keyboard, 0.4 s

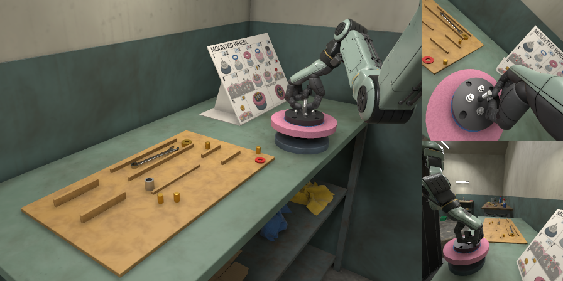R 293 391 1116, 6 100 -4, -85 7 53, 0, tips 22 41 129, 25 67 131, 8 53 85, -14 49 75. Base. Camera 493, 0 41 91, 100 0 0

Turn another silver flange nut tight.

> d2 r1 s1 e23 thumb 0 2 -1 index 1 -2 -1 ring 0 0 -1
